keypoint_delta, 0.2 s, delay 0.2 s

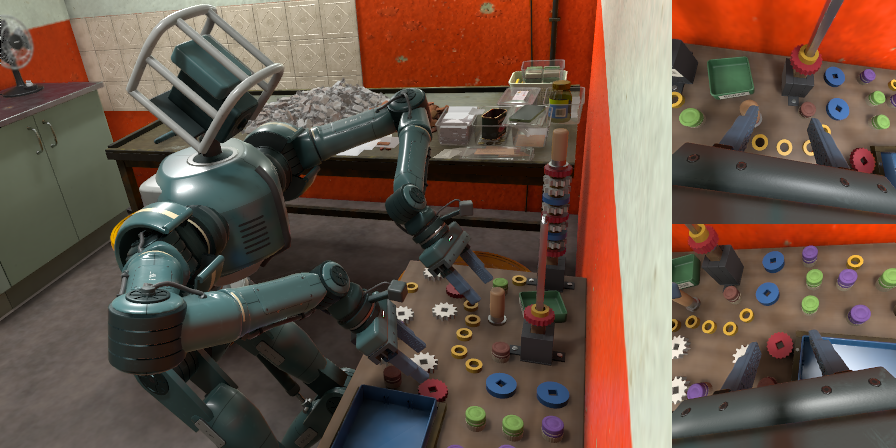R 62 645 731, 65 76 -4, -7 1 -100, 63. L 199 630 900, 58 73 -35, -51 0 -86, 64. Base. Camera 741, -5 46 89, 99 12 0

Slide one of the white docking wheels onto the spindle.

R500500500 L451532563497502500498502500 B500500500
